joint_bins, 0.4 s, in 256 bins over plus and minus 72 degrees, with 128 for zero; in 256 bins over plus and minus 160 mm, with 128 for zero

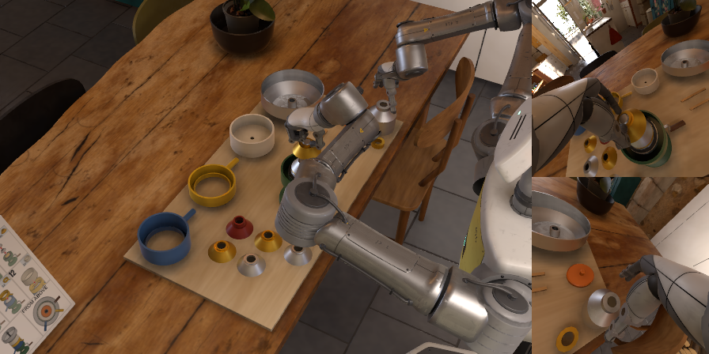R joints 68 122 -90 116 -117 59 -91, 375 -645 129, 0 0 -100, 42 -91 0, 104, tips 9 -11 133, 25 111 135, 7 113 135, -11 44 72. L joints 104 10 -79 96 62 -79 100, 539 -284 235, -2 -9 -100, -97 26 0, 12, tips 16 -31 122, 18 -69 124, 7 -48 70, -11 -46 62. Torso joints 644. Base. Camera 314 924 1396, 18 -67 -72, -97 -25 -1

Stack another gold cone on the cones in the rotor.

128 128 128 128 128 128 127 255 128 128 128 128 128 128 128 128 128 128 128 128 115 131 123 134 113 139 139 0 129 128 128 128 128 128 128 128 128 128 128 128 127 128 128 128
